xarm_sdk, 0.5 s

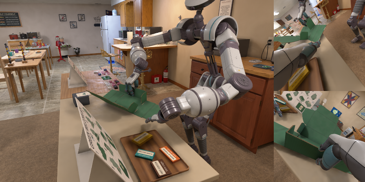R 672 -32 77, 1 1 -100, 95 30 1, 0, tips 21 43 152, 34 59 153, 6 63 153. L 699 461 5, 0 -1 -100, -2 100 -1, 35, tips 72 -128 92, 38 -177 119, 6 -190 126. Base. Camera 1127 1207 586, -35 -87 -35, -93 38 -2
right.set_servo_cartesian([672.0, -31.8, 76.7, 179.4, -0.4, 107.2])
right.set_gripper_position(0)
right.move_thumb(21.3, 43.5, 151.8)
right.move_index(33.7, 59.4, 153.4)
right.move_middle(5.9, 63.0, 153.4)
left.set_servo_cartesian([698.7, 461.1, 5.3, -179.6, 0.2, -178.9])
left.set_gripper_position(249)
left.move_thumb(72.2, -128.2, 91.7)
left.move_index(37.7, -177.3, 119.2)
left.move_middle(6.3, -189.7, 125.9)
base.move(0.0, 0.0, 0.0)

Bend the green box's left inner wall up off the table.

right.set_servo_cartesian([668.5, -12.5, 86.6, 179.7, -0.3, 91.1])
right.move_thumb(24.9, 70.3, 142.2)
right.move_index(28.8, 45.2, 146.5)
right.move_middle(6.9, 53.0, 148.4)
left.set_servo_cartesian([700.5, 446.9, -3.1, -179.8, 0.2, -178.8])
left.move_thumb(71.5, -128.6, 91.8)
left.move_index(37.8, -176.7, 119.7)
left.move_middle(5.7, -189.8, 125.6)
base.move(0.2, 0.0, 0.0)
